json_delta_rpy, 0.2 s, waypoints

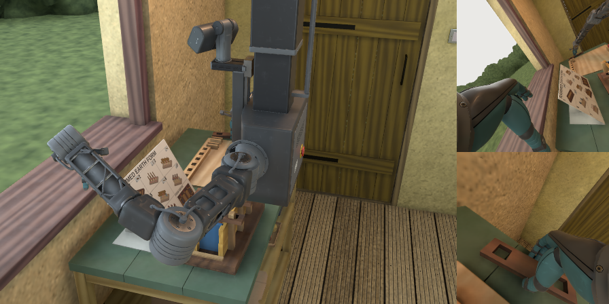R 376 -874 17, 15 1 -99, 15 -99 1, 42, tips 15 17 125, 24 74 126, 6 74 125, -10 40 66. L 470 328 433, 13 -23 -96, -48 84 -26, 96, tips 15 12 123, 21 -106 124, 4 -106 125, -13 -107 122. Base. Camera -248 1332 1104, 25 -85 -46, -96 -28 0

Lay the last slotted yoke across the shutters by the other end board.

{"right": {"position": {"x": 0.0, "y": 0.1, "z": -0.1}, "grip": 0.27, "thumb": {"thumb_x": 0.0, "thumb_y": 2.4, "thumb_z": -1.0}, "index": {"index_x": 0.0, "index_y": -4.5, "index_z": -0.1}, "middle": {"middle_x": 0.0, "middle_y": -3.8, "middle_z": -0.1}, "ring": {"ring_x": -0.1, "ring_y": 0.7, "ring_z": -0.8}}, "left": {"position": {"x": 0.0, "y": 0.1, "z": 0.0}}, "base": {"forward": -0.2, "left": 0.0, "turn_left": 0.0}}
